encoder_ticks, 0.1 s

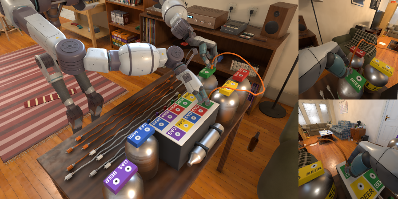R joints 95 4 -85 61 17 -71 128, 978 128 196, 51 31 -81, 66 -74 13, 0, tips 23 45 152, 25 73 155, 9 57 78. L joints 105 58 -97 98 30 -61 133, 873 370 246, 54 -27 -80, -51 -86 -6, 1, tips 23 -42 153, 24 -70 155, 9 -56 78. Torso joints 480. Base. Camera 1249 -584 781, -51 59 -63, 76 65 -1
3125,2099,1083,2745,2243,1236,3505,0,23,45,152,25,73,155,9,57,78,3248,2706,939,3166,2387,1350,3565,1,23,-42,153,24,-70,155,9,-56,78,480,0,0,2048

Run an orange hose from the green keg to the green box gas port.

3121,2083,1078,2707,2243,1252,3497,1,27,83,134,32,33,134,9,56,78,3241,2695,934,3147,2389,1356,3561,0,27,-82,134,33,-30,134,9,-56,78,477,0,0,2048
